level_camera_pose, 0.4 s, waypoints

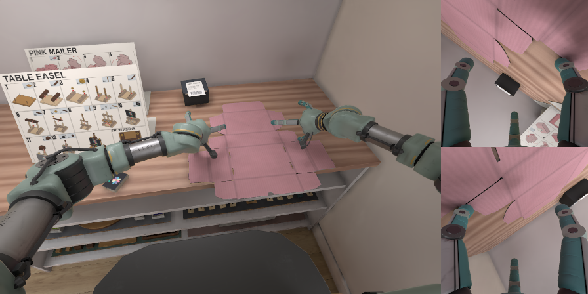R 282 549 613, -32 63 71, -51 -75 43, 142, tips 0 -82 146, 71 41 147, -71 41 147. L -69 550 564, 10 62 78, -34 75 -56, 142, tips 0 81 147, 71 -41 147, -71 -41 147. Base. Head -8 49. Camera 1404, 0 75 66, 100 0 0
R571637403468563571449425543142t500500500i500500500m500500500 L483637391510562578466575444142t500500500i500500500m500500500 B500500500 E500500

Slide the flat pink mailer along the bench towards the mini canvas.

R554640398469573561444434551142t500496498 L469639385511573567462565434142t500503499
